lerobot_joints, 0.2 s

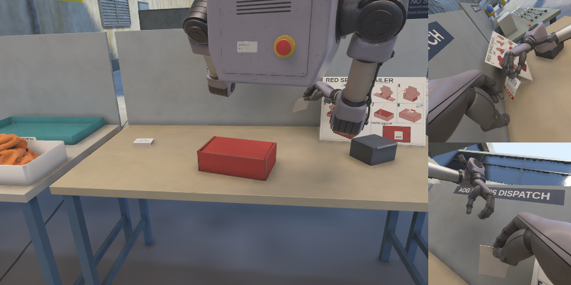R joints 25 -9 56 -89 53 93, 619 48 191, 31 77 -56, 49 37 79, 0, tips 15 40 124, 21 51 124, 5 54 126, -12 57 121, -29 50 109. L joints 42 14 79 -139 98 133, 601 179 263, -1 2 -100, -59 81 2, 31, tips 15 -24 125, 22 -69 125, 5 -70 125, -13 -70 122, -33 -71 109. Torso joints 505. Base. Camera -765 -256 520, 81 46 -37, 48 -87 -4
{"right_j1.pos": 24.7, "right_j2.pos": -8.9, "right_j3.pos": 55.8, "right_j4.pos": -89.2, "right_j5.pos": 52.9, "right_j6.pos": 92.9, "right_grip.pos": 0, "right_thumb_x.pos": 15.1, "right_thumb_y.pos": 40.5, "right_thumb_z.pos": 123.6, "right_index_x.pos": 20.7, "right_index_y.pos": 50.7, "right_index_z.pos": 124.5, "right_middle_x.pos": 5.0, "right_middle_y.pos": 54.1, "right_middle_z.pos": 125.6, "right_ring_x.pos": -11.7, "right_ring_y.pos": 56.8, "right_ring_z.pos": 120.6, "right_little_x.pos": -28.7, "right_little_y.pos": 50.0, "right_little_z.pos": 109.3, "left_j1.pos": 42.1, "left_j2.pos": 13.5, "left_j3.pos": 78.7, "left_j4.pos": -138.7, "left_j5.pos": 98.4, "left_j6.pos": 133.3, "left_grip.pos": 33, "left_thumb_x.pos": 15.3, "left_thumb_y.pos": -23.5, "left_thumb_z.pos": 124.6, "left_index_x.pos": 22.5, "left_index_y.pos": -69.4, "left_index_z.pos": 125.0, "left_middle_x.pos": 5.0, "left_middle_y.pos": -70.2, "left_middle_z.pos": 125.2, "left_ring_x.pos": -12.8, "left_ring_y.pos": -70.1, "left_ring_z.pos": 121.8, "left_little_x.pos": -33.1, "left_little_y.pos": -71.1, "left_little_z.pos": 109.1, "t1.pos": 504.5, "forward.pos": 0.0, "left.pos": 0.0, "turn_left.pos": 0.0}

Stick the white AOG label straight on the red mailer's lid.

{"right_j1.pos": 24.6, "right_j2.pos": -9.0, "right_j3.pos": 55.9, "right_j4.pos": -89.2, "right_j5.pos": 52.9, "right_j6.pos": 92.9, "right_grip.pos": 0, "right_thumb_x.pos": 16.2, "right_thumb_y.pos": 47.8, "right_thumb_z.pos": 121.3, "right_index_x.pos": 19.7, "right_index_y.pos": 43.7, "right_index_z.pos": 121.5, "right_middle_x.pos": 5.0, "right_middle_y.pos": 52.4, "right_middle_z.pos": 124.8, "right_ring_x.pos": -11.7, "right_ring_y.pos": 56.2, "right_ring_z.pos": 121.0, "right_little_x.pos": -28.9, "right_little_y.pos": 49.9, "right_little_z.pos": 109.4, "left_j1.pos": 42.0, "left_j2.pos": 13.6, "left_j3.pos": 78.8, "left_j4.pos": -138.6, "left_j5.pos": 98.4, "left_j6.pos": 133.4, "left_grip.pos": 32, "left_thumb_x.pos": 15.4, "left_thumb_y.pos": -23.5, "left_thumb_z.pos": 124.6, "left_index_x.pos": 22.5, "left_index_y.pos": -69.7, "left_index_z.pos": 124.8, "left_middle_x.pos": 5.0, "left_middle_y.pos": -69.8, "left_middle_z.pos": 125.3, "left_ring_x.pos": -13.3, "left_ring_y.pos": -70.6, "left_ring_z.pos": 121.9, "left_little_x.pos": -33.3, "left_little_y.pos": -71.4, "left_little_z.pos": 109.1, "t1.pos": 504.5, "forward.pos": -13.6, "left.pos": 9.9, "turn_left.pos": -0.8}
